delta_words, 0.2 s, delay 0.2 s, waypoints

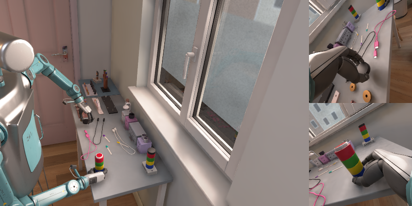R -199 966 944, -4 38 93, 100 0 5, 23, tips 14 20 124, 14 73 125, 6 45 63. L -373 937 1350, -1 100 0, -93 -1 35, 37, tips 16 -20 124, 25 -73 125, 6 -73 125. Base. Camera 980, 5 49 87, 99 -11 0

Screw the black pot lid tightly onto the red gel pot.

R down 1 tipaway 0 close 14t501527492i504474492m500500500 L right 23 up 90 near 53 tipaway 0 close 14t502478495i498512498m500510497 B499500500
